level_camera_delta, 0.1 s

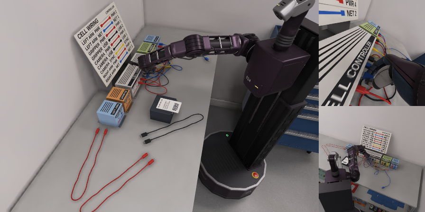R -80 778 976, -17 98 8, 39 -1 92, 10, tips 13 27 105, 20 49 106, 5 51 105, -9 36 47, -18 35 43. Base. Camera 831, 0 73 68, 100 0 0

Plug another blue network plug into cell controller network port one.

R497500500500500500490t503515495i498491497m500494497r500500500l500500500
